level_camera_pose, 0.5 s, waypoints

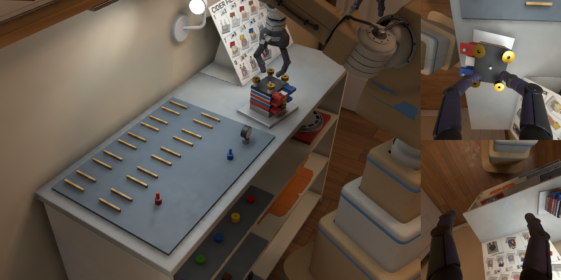R 503 605 1411, 0 100 0, -85 0 -52, 126, tips 0 -74 146, 0 74 147. L 191 717 1262, 0 100 1, -87 -1 50, 33, tips 0 25 146, 0 -25 147. Base. Camera 871, 0 62 78, 100 0 0
R626651603500600500415500448126t500500500i500500500 L548679565500600501413499550033t500500500i500500500 B500500500

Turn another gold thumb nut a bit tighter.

L547679559500600500409500459034t500501500i500499500 B500499500
